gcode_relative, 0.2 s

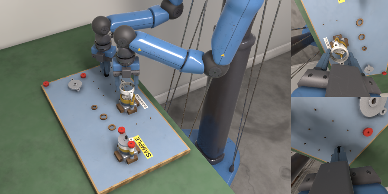R 370 -223 54, 0 0 -100, 67 -74 0, 6. L 374 -7 134, 0 0 -100, 91 -41 0, 57. Base. Camera 779 864 1004, -35 -63 -70, -87 49 0

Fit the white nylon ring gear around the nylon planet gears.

T1 G91 G1 X0.0 Y0.0 Z0.0 A0.0 B0.0 C0.0 S0.0
T2 G91 G1 X0.2 Y0.1 Z-14.2 A0.0 B0.0 C0.0 S47.0
